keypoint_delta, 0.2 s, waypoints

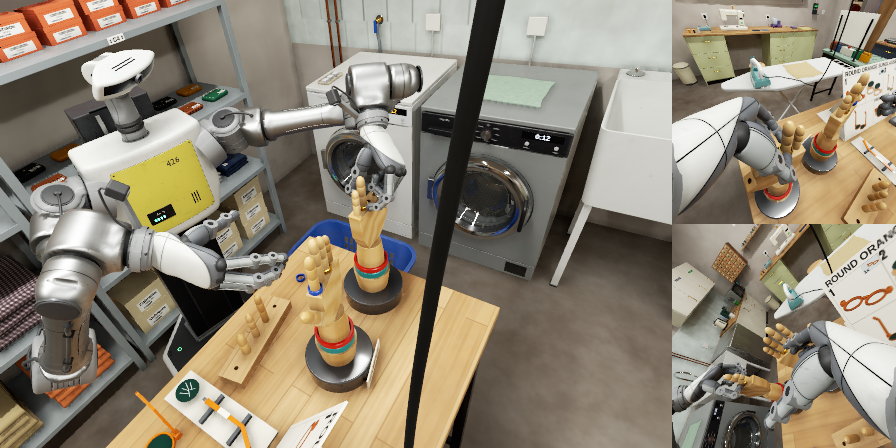R -179 404 461, 64 28 71, 64 32 -70, 104, tips 9 -10 133, 25 112 135, 7 113 135, -11 113 131. L -4 461 590, -46 81 -35, -70 -9 71, 9, tips 17 -33 122, 19 -68 124, 7 -48 73, -11 -45 65. Base. Camera 728, -8 65 76, 99 12 0

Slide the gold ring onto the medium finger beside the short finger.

R500500500500500500500500500 L501503501505500493493499505t500497499i500504498m500500499r500500500
